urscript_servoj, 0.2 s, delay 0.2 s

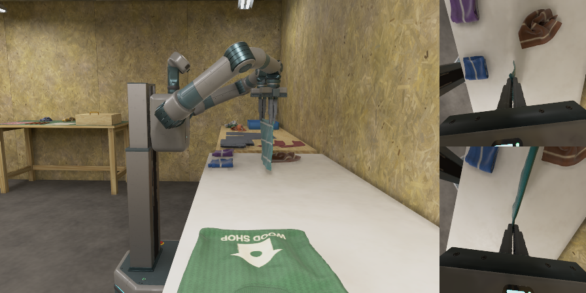R joints 129 28 -111 99 -57 85 -40, 565 -124 1080, 0 0 -100, 97 23 0, 4. L joints 111 28 -83 103 112 -101 -8, 538 98 1079, 0 0 -100, 100 7 0, 4. Torso joints 602. Base. Camera 344 -1704 1206, -2 99 -16, 100 3 0
servoj([2.2462, 0.4873, -1.9347, 1.7289, -0.9916, 1.4768, -0.7009]) # right
rq_move(247) # right
servoj([1.9380, 0.4927, -1.4559, 1.8018, 1.9511, -1.7642, -0.1337]) # left
rq_move(247) # left
set_torso([0.602])
set_base([0.000, 0.000, 0.0000])

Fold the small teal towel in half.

servoj([2.3284, 0.4920, -1.9561, 1.7883, -0.9315, 1.4698, -0.4689]) # right
rq_move(255) # right
servoj([1.9820, 0.4973, -1.4572, 1.7883, 1.9934, -1.7848, -0.2038]) # left
rq_move(255) # left
